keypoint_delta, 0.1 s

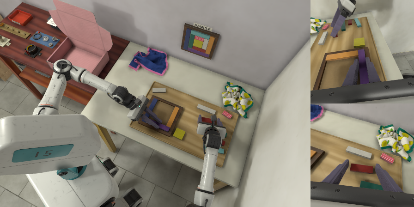R 292 1094 481, 16 69 71, 98 0 -22, 88. L 18 1088 452, 70 64 -32, -43 0 -90, 24. Base. Camera 1131, 0 89 47, 100 0 0

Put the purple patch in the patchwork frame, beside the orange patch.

R500502500504500499496500501 L500503498503500506498500495 B500500500
